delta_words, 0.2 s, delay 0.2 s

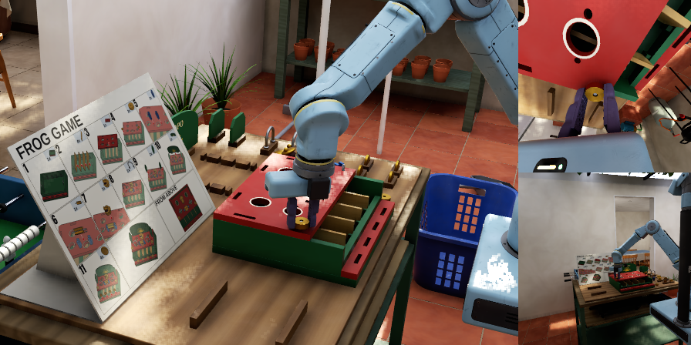R 116 619 1160, -1 100 0, 97 1 24, 25. Camera 730, 2 42 91, 100 -5 0

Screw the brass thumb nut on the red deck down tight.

R left 3 near 9 cw 44 close 25
